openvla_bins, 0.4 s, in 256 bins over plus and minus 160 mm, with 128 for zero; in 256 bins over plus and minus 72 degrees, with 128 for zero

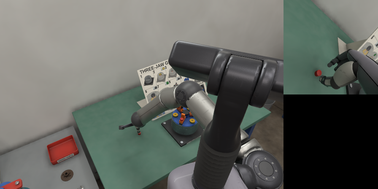R -15 178 1072, 5 76 65, 0 -65 76, 17, tips 12 19 104, 12 60 106, 6 36 62, -8 34 55. Base. Camera 1721, -5 -77 -64

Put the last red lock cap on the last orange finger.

129 129 128 128 128 128 54 128 128 128 128 128 128 128 128 128 128 128 128 128 128 128
